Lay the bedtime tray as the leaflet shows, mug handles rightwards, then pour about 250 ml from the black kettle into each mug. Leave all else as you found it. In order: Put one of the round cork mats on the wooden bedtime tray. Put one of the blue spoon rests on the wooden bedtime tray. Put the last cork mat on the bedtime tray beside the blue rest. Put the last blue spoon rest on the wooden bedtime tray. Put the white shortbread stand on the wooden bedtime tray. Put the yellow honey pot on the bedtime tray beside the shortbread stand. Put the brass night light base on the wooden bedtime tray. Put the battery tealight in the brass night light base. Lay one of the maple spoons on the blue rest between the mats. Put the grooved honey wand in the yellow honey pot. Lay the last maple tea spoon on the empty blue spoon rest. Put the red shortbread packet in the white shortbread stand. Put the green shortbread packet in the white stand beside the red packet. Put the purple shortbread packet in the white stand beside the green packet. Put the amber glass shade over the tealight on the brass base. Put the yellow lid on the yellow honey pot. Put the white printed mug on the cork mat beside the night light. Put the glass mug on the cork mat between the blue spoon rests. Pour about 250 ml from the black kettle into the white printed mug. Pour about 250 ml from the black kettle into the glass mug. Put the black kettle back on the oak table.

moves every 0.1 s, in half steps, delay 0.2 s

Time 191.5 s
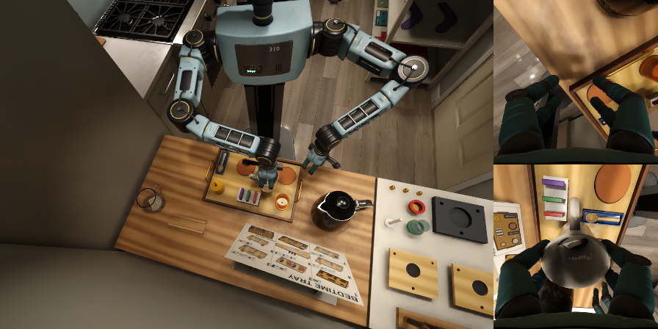C567 R503715327499600500517501599067t519458631i519542632m481542631r481457631e434655360 L552732341493600495428491432047t519532630i519469631m481469631r481531631e614649385

R571526553500510500500i502459490m502458489r502542490 L530498481
R548530537500508500500i502459490m502458489r502542490 L511498493
R526532523i502459490m502458489r502542490
R512530512i502459490m502458489r502542490
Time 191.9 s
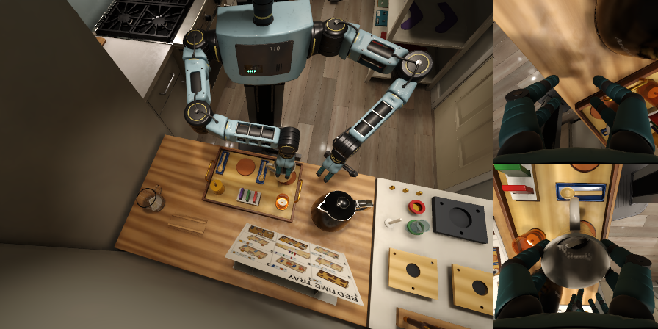C567 R519719338500600500525500597067t519458631i519542632m481542631r481457631e446658361 L564732333493600494427491432047t519532630i519469631m481469631r481531631e617649388

R503518507i502459489m502458488r502542489
Ri502459489m502458488r502542489
R498500503i502459490m502458489r502542490
Ri502459490m502458489r502542490
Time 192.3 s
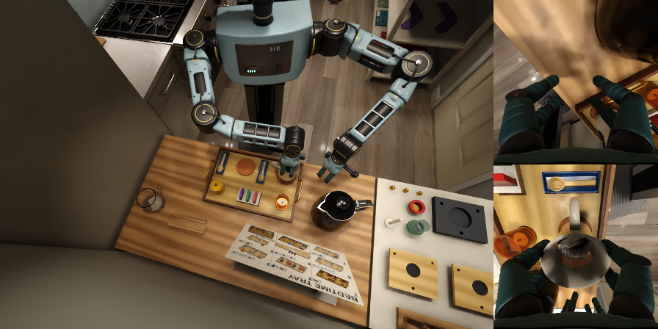C567 R523725340499600500527500596067t519458631i519542631m481542631r481457631e450661361 L565732333494600494427492432047t519532630i519469631m481469631r481531631e617648388

Ri503459490m502458489r503542490
Ri503459489m503458488r503542489
Ri503459489m503458488r503542489
Ri503459489m503458488r503542489
R496496502i503459490m503458489r503542490 L496498502
Ri503459490m503458489r503541490
Ri503459490m503458489r503541490
R497496501i503459489m503458488r503542489
Ri503459489m503458488r503542489
Ri503459489m503458488r503542489 L498498503
Ri503459489m503458488r503541490
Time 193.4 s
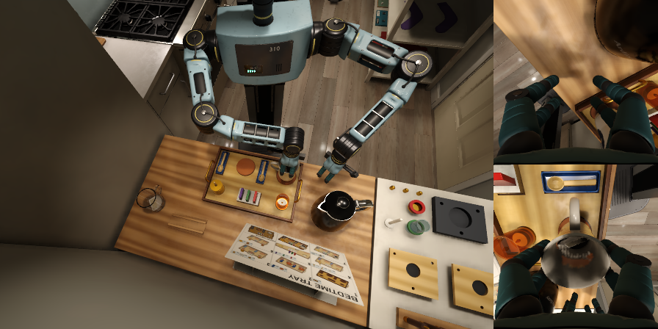C567 R523725340500600500527500596067t519458631i519542631m481542631r481457631e450661361 L565732333494600494428492432047t519532630i519469631m481469631r481531631e617649388

R497504501i503459490m503458489r503541490
R497514498499500497500i503459490m503458489r503541490
R497520498i503459489m503458488r503541490
R497520498i503459489m503458488r503542489
R497518501i503459489m503458488r503542489
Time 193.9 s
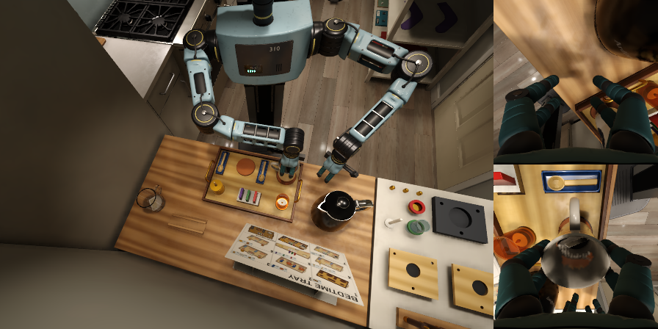C567 R523726340500600500527500596067t519458631i519542632m481542631r481457631e450661362 L565732333494600494427491432047t519532630i519469631m481469631r481531631e617649388

R498516503i503459489m503458488r503542489
R498510503i503459489m503458488r503541490
Ri503459489m503458488r503541490
Ri503459490m503458489r503541490
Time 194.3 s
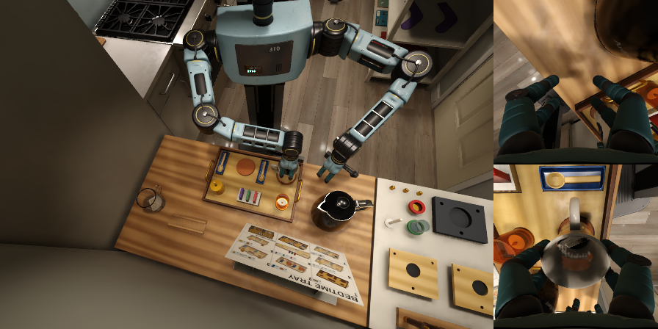C567 R523730340501600500527500596067t519458631i519542631m481542631r481457631e450663362 L565732333494600494428491432047t519532630i519469631m481469631r481531631e617649388

Ri503459490m503458489r503541490
Ri503459489m503458488r503541489
Ri503459489m503458488r503541489
R497500501t499518499i502472496m502471495r502528496
Rt500504500i501493500m501493500r501507500
Rt500499500i500502500m500502500r500498500
R499498502t500497500i500503500m500503500r500496500
R498490503t500493500i500506500m500506500r500494500
R498472503t500490500i500509500m500509500r500490500
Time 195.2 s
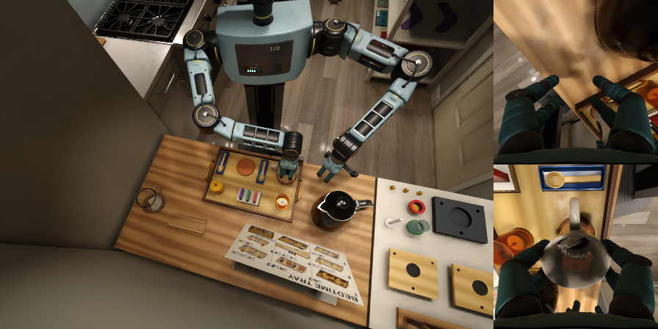C567 R523731340501600500527500596072t519456631i519544631m481545631r481456631e450663362 L565732333494600494428491432047t519532630i519469631m481469631r481531631e617649388

R492450502t499491500i500509500m500509500
R479432499t499492500i500509500m500509500r500492500
R458426495500504500500
R417442489500516500500
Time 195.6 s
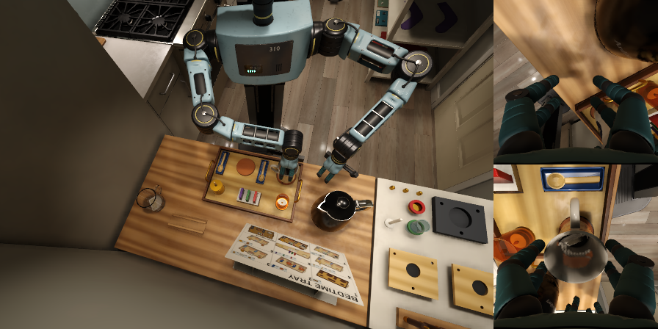C567 R522726340501600500527500596090t519446631i519553632m481553631r481447631e448660361 L565732333494600494427491432047t519532630i519469631m481469631r481531631e617649388

R382466481500528500500
R357486477502538501500
R346496475502544501500
R343500476502546501500
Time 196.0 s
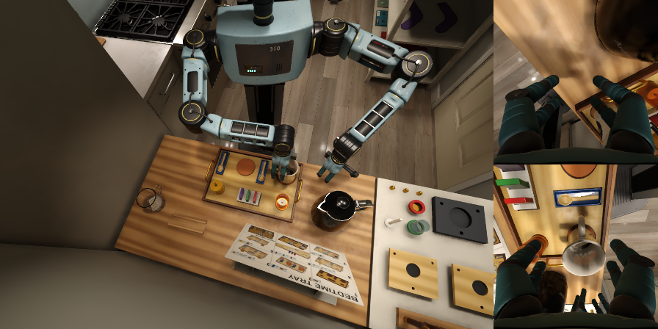C567 R509717337501600499536500593098t518443631i519557632m481558631r481443631e433657361 L565732333494600494428491432047t519532630i519469631m481469631r481531631e617649388

R343500476502546501500
R343500476502546501500
R343502476502546501500
R343502476502544501500
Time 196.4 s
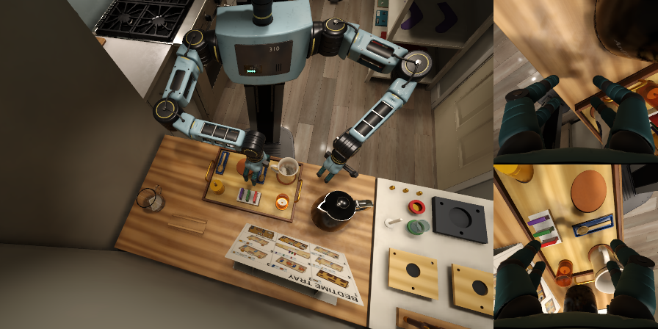C567 R487717333501600499555500583098t518443631i519557632m481558631r481443631e417657365 L564732333494600494428491432047t519532630i519469631m481469631r481531631e617649388

R343502476501544503500
R343500476499544502500
R345500477499546502500
R345500477500546500500
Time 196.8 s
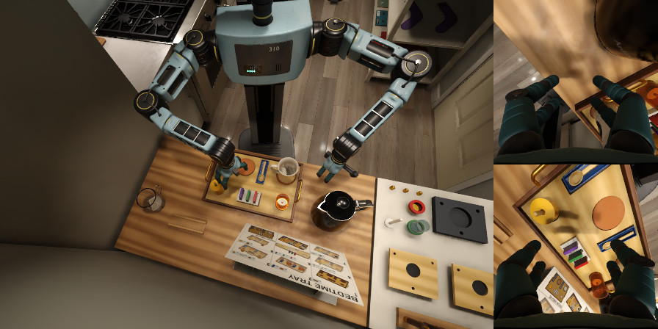C567 R458717328501600500577499564098t518443631i519557632m481558631r481443631e397655377 L564732333494600494428491432047t519532630i519469631m481469631r481531631e617649388

R346500475502546501500
R346500475502544501500e462488547
R346500475501544503500e471484536
R346500475499544502500
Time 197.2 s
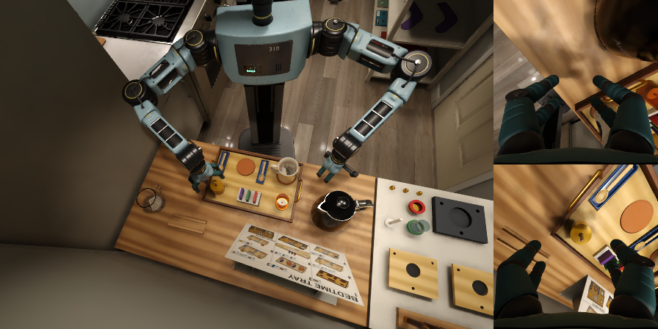C567 R433717323501600500591499542098t518443631i519557632m481558631r481443631e388654387 L564732333494600494428491432047t519532630i519469631m481469631r481531631e617648388

R346500475499544502500
R346498475499546502500
R346498475499546502500
R348500476499548502500
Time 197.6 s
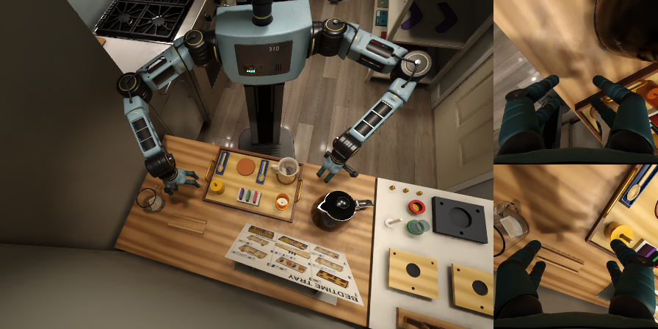C567 R411717319501600500598499521098t518443631i519557632m481558631r481443631e384652391 L564732333494600494427492432047t519532630i519469631m481469631r481531631e617649388

R350504476499546502500
R361512478499538502500
R381520480501528503500
R417530486
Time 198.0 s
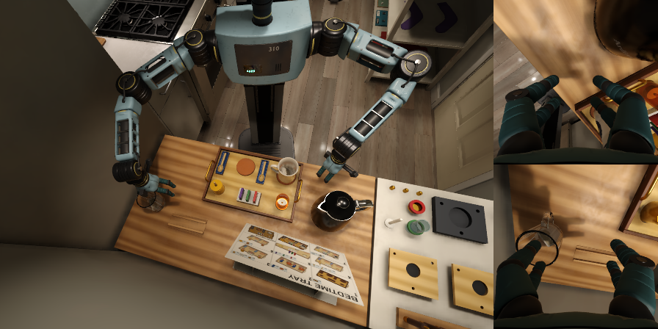C567 R382718314502600500600498491098t518443631i519557632m481558631r481443631e385653390 L564732333494600494427492432047t519532630i519469631m481469631r481531631e617649388

R452534494
R480526497
hold
hold
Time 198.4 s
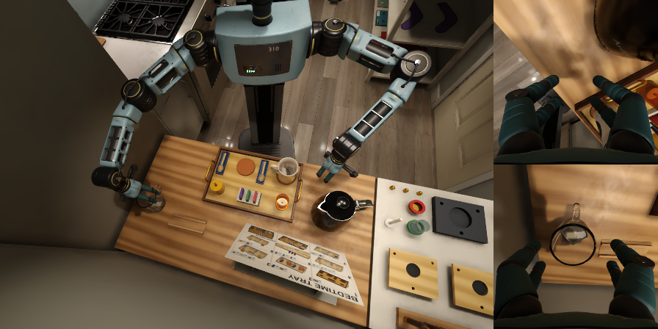C567 R369722312502600501598498482098t518443631i519557632m481558631r481443631e389655384 L564732333494600494427492432047t519532630i519469631m481469631r481531631e617649388

hold
hold
hold
hold
R505498503
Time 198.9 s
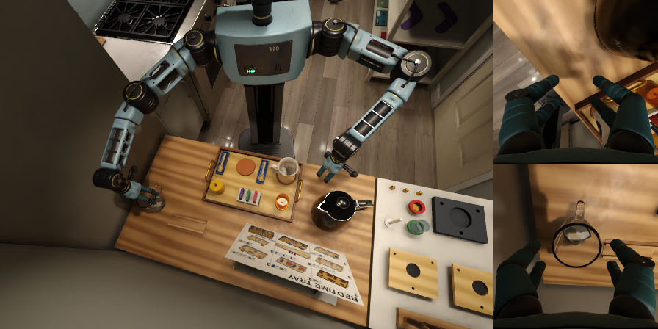C567 R368724311501600500598499482098t518443631i519557632m481558631r481443631e390656384 L564732333494600494428492432047t519532630i519469631m481469631r481531631e617649388

hold
R505498503
hold
hold
hold
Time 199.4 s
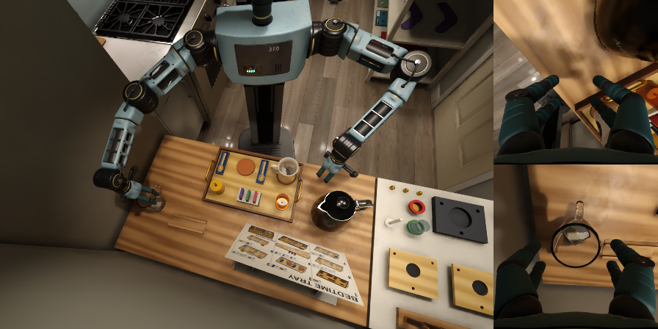C567 R368724311501600500598500482098t518443631i519557632m481558631r481443631e390656384 L564732333494600494427492432047t519532630i519469631m481469631r481531631e617649388

R502508504498512499500t500505501i500496500m500496500r500504500
R502518504497522501500t500505501
R502526504499526502500t500504500m500496500
R502530504499520502500t500501500i500498500m500497500r500502500
R503532502500512500500t500508500i500487501m500487501r500513501
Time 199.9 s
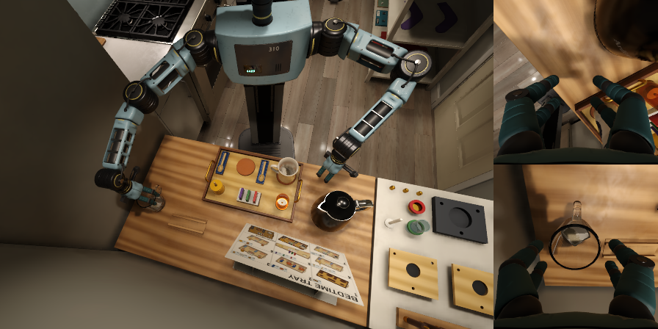C567 R369726311500600499596500474090t518447632i519554632m481554631r481446631e390656384 L564732333494600494427492432047t519532630i519469631m481469631r481531631e617649388

R503534502t500502500i500497500m500496500r500504500
R502534501t500508501i500488501m500488501r500512501
R502532504t500498500i500498499m500498499r500496499
R502524504i500492499m500502499
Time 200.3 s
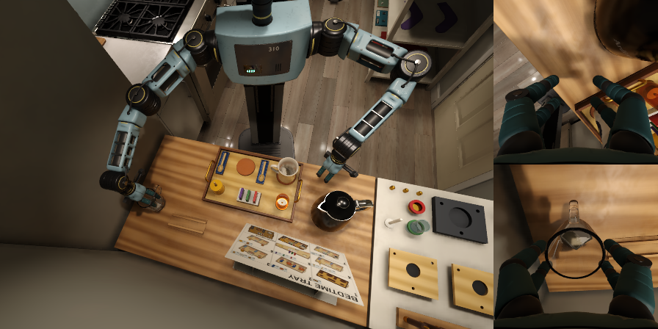C567 R369731311500600500595499469080t518451632i519548632m481547632r481452632e391658383 L564732333494600494427492432047t519532630i519469631m481469631r481531631e617649388

R501514503t500510500i500488500m500487500r500515500
R501506503t500523498i500470496m500468496r500535496
Rt500533495i500456489m500454488r500549489
Ri500455488m500455488
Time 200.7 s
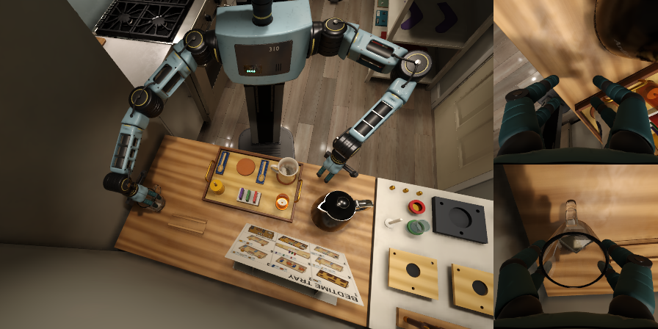C567 R369735311500600500595499468075t518452632i519544632m481544632r481453632e393660382 L564732333494600494428492432047t519532630i519469631m481469631r481531631e617649388

Rt500529496
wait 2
R508478503
R515452507
R542424516
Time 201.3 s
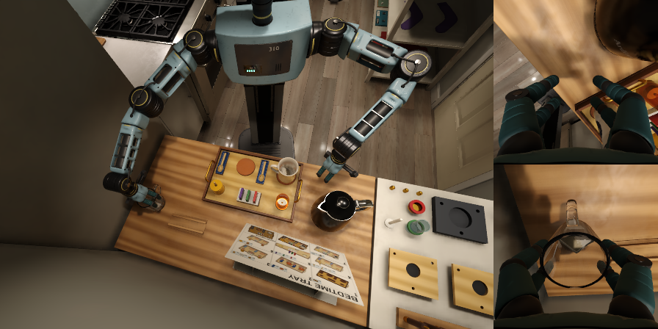C567 R369735312500600499595499468072t519455631i519543632m481543632r481455631e393660382 L564732333494600494427492432047t519532630i519469631m481469631r481531631e617649388

R572410533
R603414550500492500500
R622424561500480500500
R634446569501456498500
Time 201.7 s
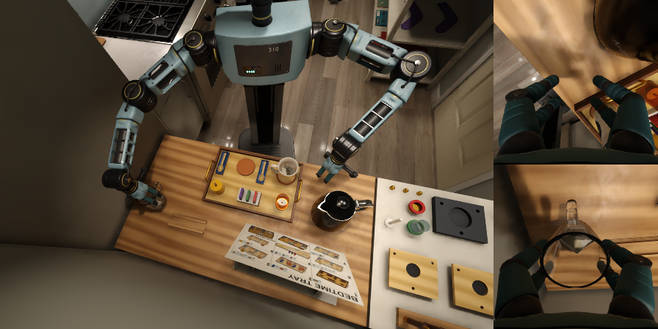C567 R374726313500600499595500469072t519455631i519543632m481543632r481455631e387656388 L564732333494600494427492432047t519532630i519469631m481469631r481531631e617649388

R641466573501434498500
R643484577501420498500
R645492580501416498500e490490520
R645494580503420499500
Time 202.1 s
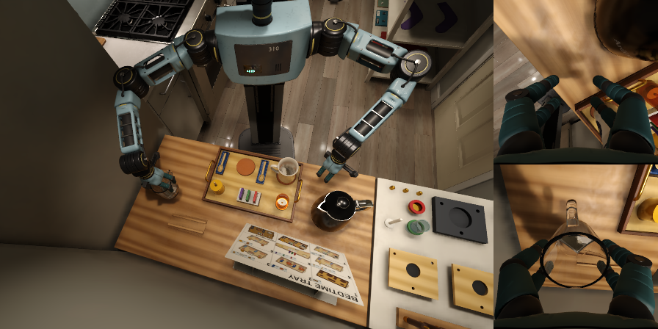C567 R394717323499600499599500488072t519455631i519543632m481543632r481455631e380652399 L564732333494600494428492432047t519532630i519469631m481469631r481531631e617649388

R645496580503422499500
R646496579501426498500
R646498579501428498500
R648498577501430498500
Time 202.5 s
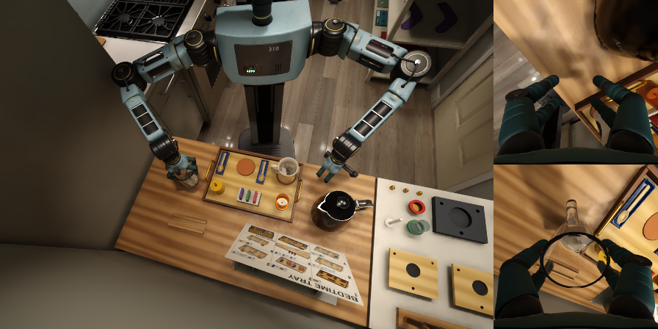C567 R420716337499600499593501538072t519455631i519543632m481543632r481455631e379651401 L564732333494600494427492432047t519532630i519469631m481469631r481531631e617649388

R648496577501432498500
R648496577501434498500
R648496577503436499500e556516417
R647498574501434498500e573516409
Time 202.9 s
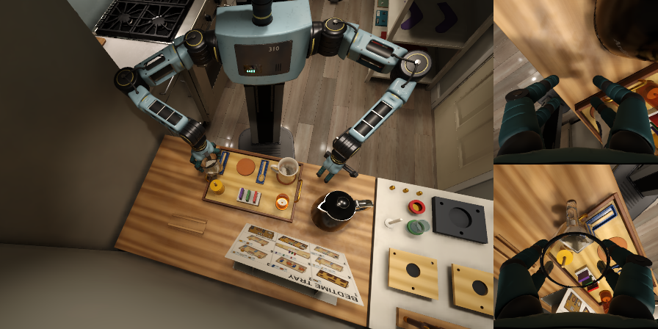C567 R441716348500600499574501567072t519455631i519543632m481543632r481455631e382653396 L564732333494600494427492432047t519532630i519469631m481469631r481531631e617649388

R642500564501434498500
R619508529501444498500t499528496i501455488m501455488r501545489
R589516489501456498500
R548526461500474500500
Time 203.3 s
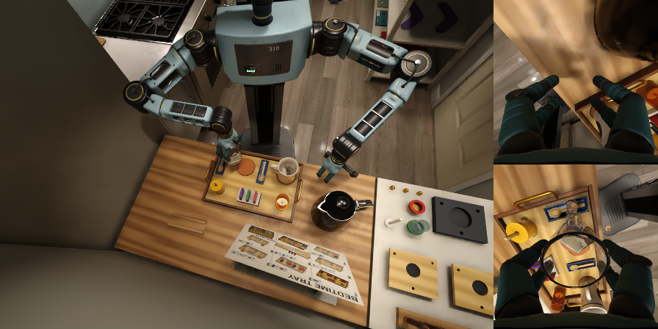C567 R465716359500600499545501589072t519455631i519543632m481543632r481455631e392656382 L564732333494600494427492432047t519532630i519469631m481469631r481531631e617648388

R515532453
R497538463
R493536477i501455488m501455488r501545489
R495526490i501455488m501455488r501545489
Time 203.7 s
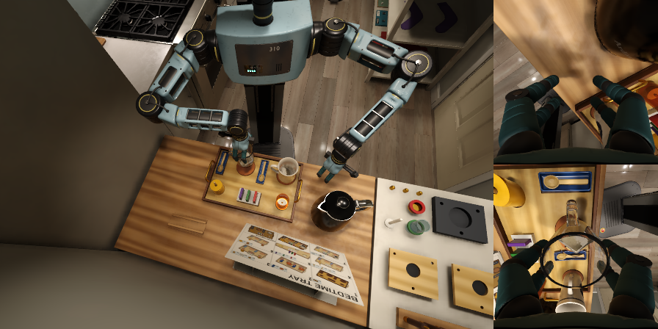C567 R476720356500600500527500596072t519455631i519543632m481543632r481455631e402659374 L565732333494600494427492432047t519532630i519469631m481469631r481531631e617648388

Ri501455488m501455488r501545489
Ri501455488m501455488r501545489
Ri501455488m501455488r501545489
Ri501455488m501455488r501545489
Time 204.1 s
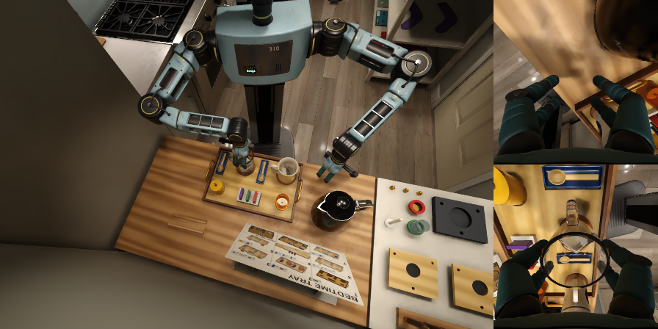C567 R475725353500600500527500596072t519455631i519543632m481543632r481455631e402661374 L564732333494600494427492432047t519532630i519469631m481469631r481531631e617648388

Ri501455488m501455488r501545489
Ri501455488m501455488r501545489
Ri501455488m501455488r501545489
R498498503i501455488m501456488r502545489
R496498502i502455488m502456488r502545489
Ri502455488m502456488r502545489
Ri502455488m502455488r502545489
Ri502455488m502455488r502545489
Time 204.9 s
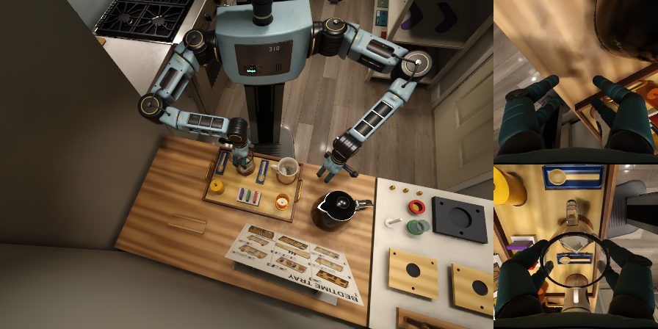C567 R475726353500600499527501596072t519455631i519543632m481543632r481455631e402661374 L564732333494600494428492432047t519532630i519469631m481469631r481531631e617648388

Ri502455488m502456488r502545489
Ri502455488m502456488r502545489
R500502504i502455488m502456488r502545489
R497512508501498498500i502455488m502456488r502545489
R499520509i502455488m502456488r502545489
R497522508i502455488m502456488r502545489
R500518504500500500500i502455488m502456488r502545489
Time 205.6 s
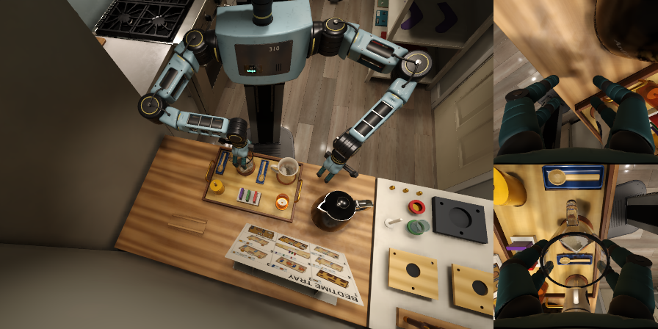C567 R475726353500600499527501596072t519455631i519543632m481543632r481455631e402661374 L564732333494600494428492432047t519532630i519469631m481469631r481531631e617648388

R499516502i502455488m502456488r502545489
R501512503i502455488m502456488r502545489
Ri502455488m502456488r502545489
Ri502455488m502456488r502545489
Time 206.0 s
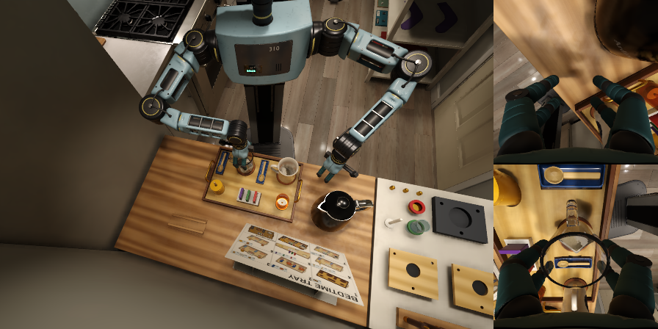C567 R475731354500600500526500596072t519455631i519543632m481543632r481455631e402663375 L564732333494600494428492432047t519532630i519469631m481469631r481531631e617648388

Ri502455488m502456488r502545489
Ri502455488m502456488r502545489
Ri502455488m502456488r502545489 L499498502
R498502503t499522499i502465494m502466494r502535495
Rt500507500i501488500m501488500r501512500
R498500503t500499500i500501500m500501500r500499500
R499498502t500497500i500503500m500503500r500497500
R499494502t500496500i500505500m500505500r500496500 L499496502
R499480502t500494500i500508500m500507500r500494500 L499478502
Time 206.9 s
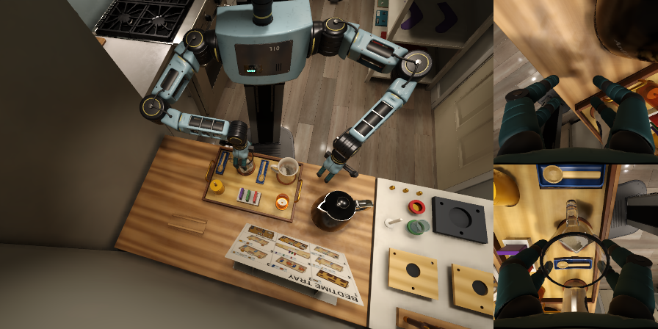C567 R475731354500600500526500596076t519453631i519545631m481545632r481453631e402663375 L564732333494600494428492432047t519532630i519469631m481469631r481531631e617648388

R499460502i500506500r500494500 L499460502
R498438503t499498500r500498500 L499450502
R499424502 L499452502
R499428502 L498466503
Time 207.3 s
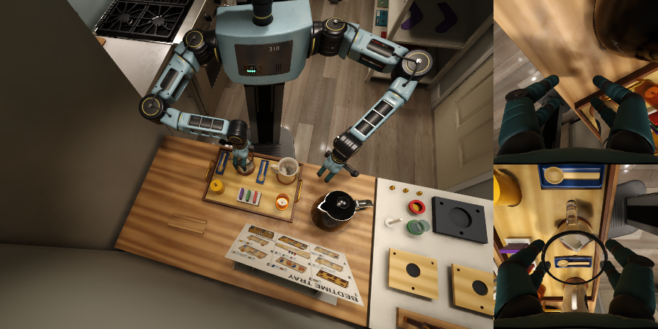C567 R475727354500600500526500596088t519447631i519552632m481551632r481447631e402661375 L564729333494600494428491432047t519532630i519469631m481469631r481531631e617647389

R499442502e499472494
R499464502e501476494
R499480502e499488497 Le498494496
Re501496498
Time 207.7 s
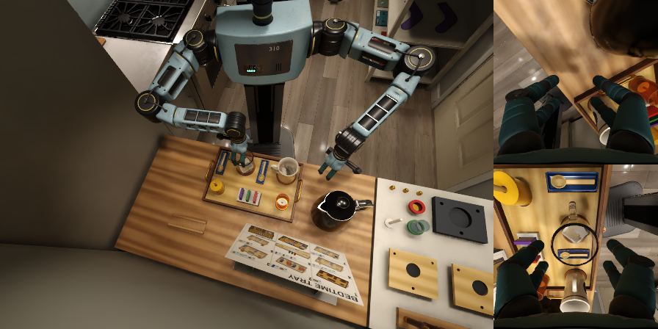C567 R475717354501600500526500596088t518447631i519552632m481552632r481447631e401658374 L564723333494600494428491432047t519532630i519469631m481469631r481531631e618646390

hold
hold
hold
B499502499
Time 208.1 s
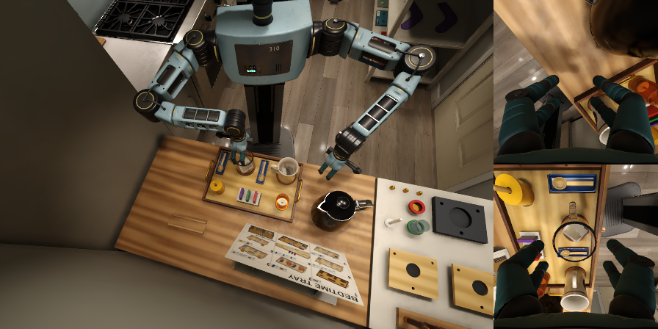C567 R475715354500600500526500596088t518447631i519552632m481552632r481448631e401656374 L564723333494600494428492432047t519532630i519469631m481469631r481531631e618645390

B497507498
L501498503 B495516495
B492525492
B489533489
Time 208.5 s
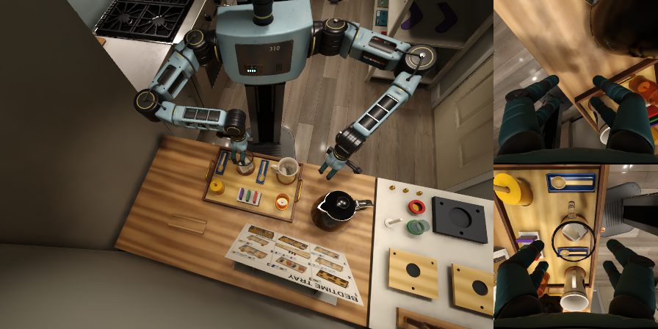C567 R476715355501600500527500596088t518447631i519552632m481552632r481448631e404656376 L566723334494600494427492432047t519532630i519469631m481469631r481531631e620645390

B486540487
B484546485
B482552483
B481557481
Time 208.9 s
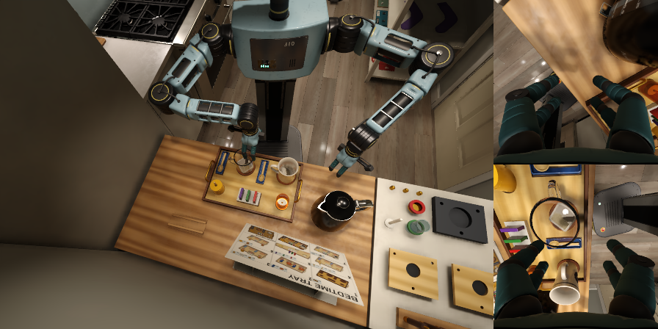C567 R490715361501600500531500595088t518447631i519552632m481552632r481448631e418656385 L579723337494600494425492435047t519532630i519469631m481469631r481531631e635645391

B479560480
B479563479
B478565478
B478566478
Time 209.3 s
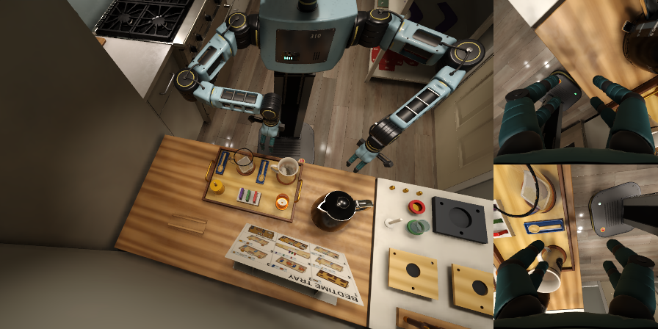C567 R508715369501600500535500594088t518447631i519552632m481552632r481448631e434656395 L595723340493600495421492439047t519532630i519469631m481469631r481531631e651645391

B478564479
B479562479
B480560480
B481556481
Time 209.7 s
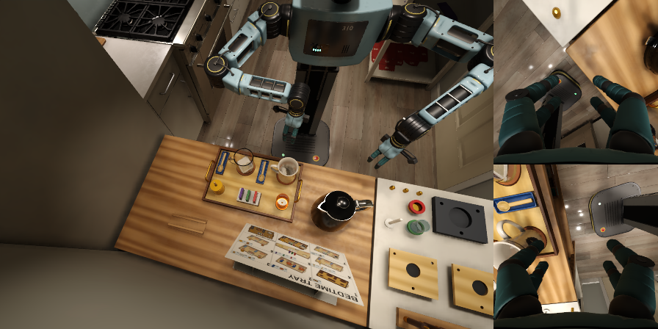C567 R535715379500600500542500591088t518447631i519552632m481552632r481448631e465656411 L620723343493600495417491445047t519532630i519469631m481469631r481531631e681645390

B483551483
B485545485
B487538488
B489531490
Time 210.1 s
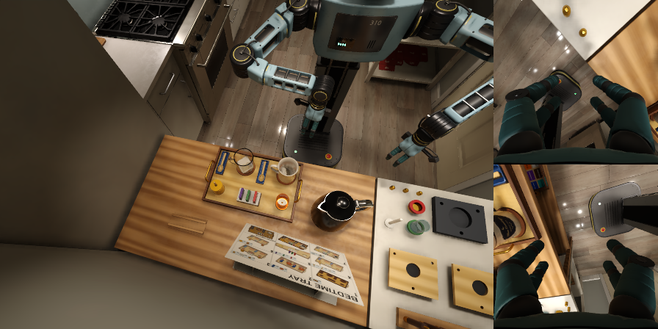C567 R554714384500600500547500588088t518447631i519552632m481552632r481448631e486656420 L637723344492600496414491449047t519532630i519469631m481469631r481531631e701645388

L496498502 B492523492
B495515495
hold
hold
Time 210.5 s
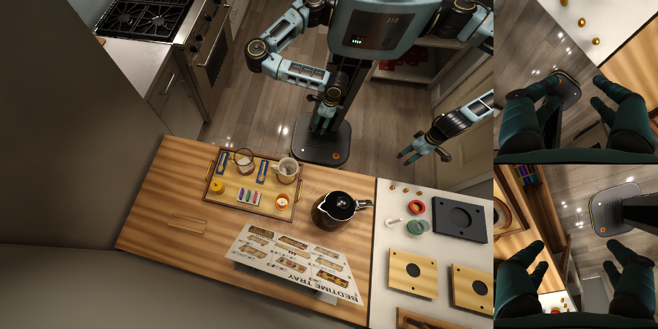C567 R563715386500600500549500587088t518447631i519552632m481552632r481448631e495656424 L645723345492600496413491451047t519532630i519469631m481469631r481531631e709645386

hold
hold
hold
hold
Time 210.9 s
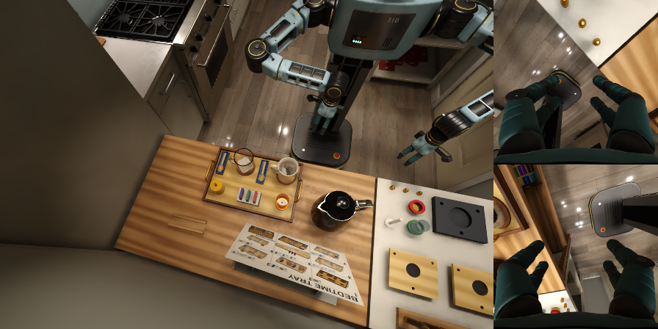C567 R562715386501600500549500587088t518447631i519552632m481552632r481448631e496656424 L644723344493600496413492451047t519532630i519469631m481469631r481531631e710645386

hold
hold
hold
hold
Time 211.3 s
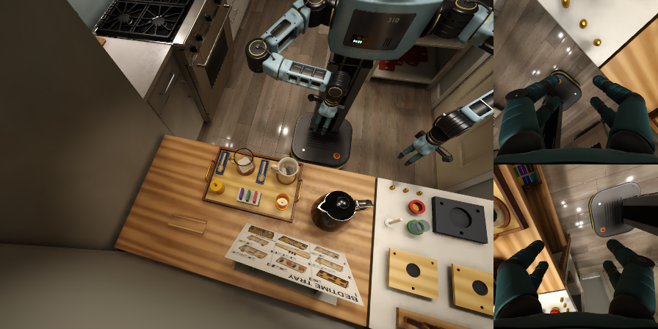C567 R563715386500600500549500587088t518447631i519552632m481552632r481448631e496656424 L645723344493600496413491451047t519532630i519469631m481469631r481531631e710645386

R503500502499496497500
R512502503501490494500
R522504502501480487500
R533508504503470480500
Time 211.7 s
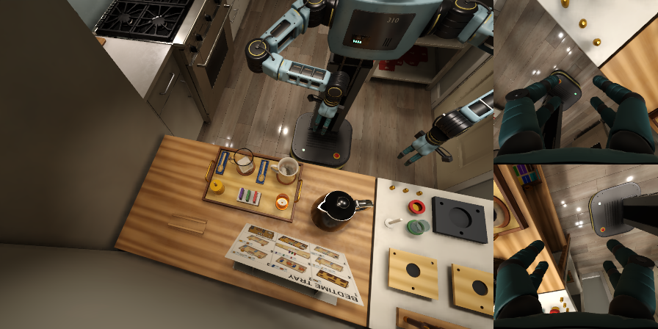C567 R563715386501600500548500588088t518447631i519552632m481552632r481448631e496656424 L645723344493600496413492451047t519532630i519469631m481469631r481531631e710645386

R544508501500460474500e504506498
R554508500498450466500e503508499
R564506499493442458500e503506499
R573504496487436452500e502510501
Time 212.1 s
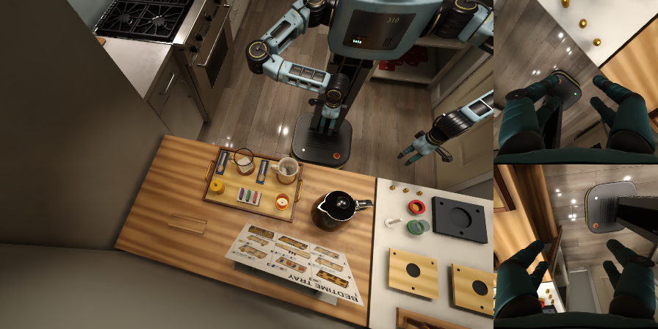C567 R571716386514599503528494596088t518447631i519552632m481552632r481448631e497657423 L645723344493600496413492451047t519532630i519469631m481469631r481531631e710645386

R580498493479430447500e506512499
R586492487470428442500e504516500
R588484479458428439500e503518502
R587478469446432436500e503518502
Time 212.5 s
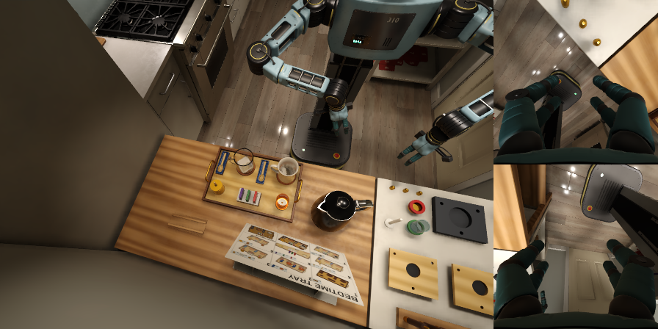C567 R584716385540592505488500599088t518447631i519552632m481552632r481448631e497659423 L645723344493600496413492451047t519532630i519469631m481469631r481531631e710645386

R582470459434438436500e501522506
R575464447421446437500e504524505
R565458437409454442500e504524505
R550456423399466450500e505522503
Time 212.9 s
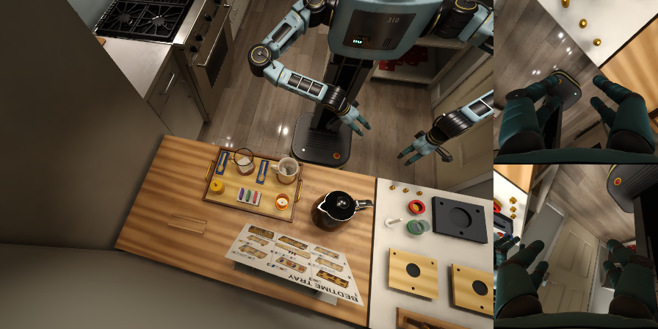C567 R599712379569572498460540582088t518447631i519552632m481552632r481448631e498662423 L645723344493600496413492451047t519532630i519469631m481469631r481531631e710645386

R534456411391480459500e507526504
R516458402387494470500e506526506
R495464394383506484500e506526506
R476470391383518498500e506524506
